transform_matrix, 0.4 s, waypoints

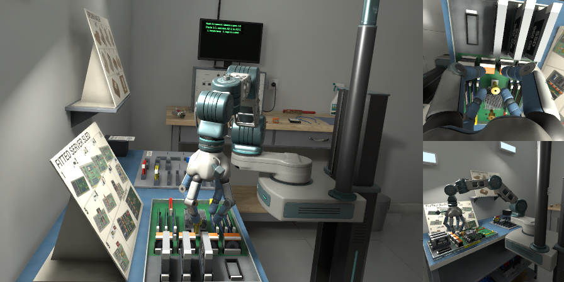R 411 405 106, 3 -1 -100, 78 -63 3, 52, tips 0 -35 157, 35 0 158, 0 36 157, -35 0 158. Base. Camera 513 1277 486, -12 -97 -22, -99 11 7
matrix: 0.631 0.775 0.030 0.411 0.776 -0.631 -0.007 0.405 0.014 0.028 -1.000 0.106; gripper: 0.052; thumb: 0.000 -0.035 0.157; index: 0.035 0.000 0.158; middle: 0.000 0.036 0.157; ring: -0.035 0.000 0.158
base: 0.000 0.000 0.000

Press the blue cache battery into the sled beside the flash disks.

matrix: 0.515 0.856 0.028 0.406 0.857 -0.515 -0.004 0.259 0.011 0.026 -1.000 0.107
